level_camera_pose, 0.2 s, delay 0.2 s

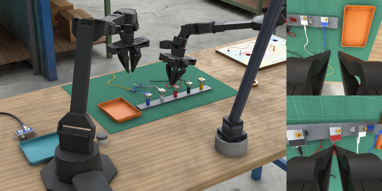R 102 769 1616, -25 95 -17, -82 -30 -49, 4. L -53 692 1565, 0 100 1, -85 1 -52, 15. Camera 818, 0 45 89, 100 1 0
R526692654475595483418470451004 L487673641500600501415501448015

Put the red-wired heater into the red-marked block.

R526692653475595483418470451000 L487673641500600501415500448015
